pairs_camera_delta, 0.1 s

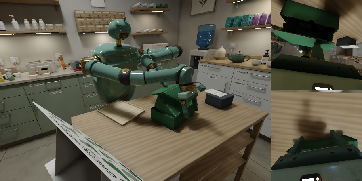R 291 113 662, 25 96 15, -73 29 -62, 90. L 180 -34 783, 53 80 -28, 74 -29 61, 0. Camera 444, -5 -92 -38

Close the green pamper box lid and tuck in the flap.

R: position x=+0 y=+1 z=-1 rotation rx=-0.3 ry=+0.1 rz=-0.1 | L: position x=+0 y=+1 z=+0
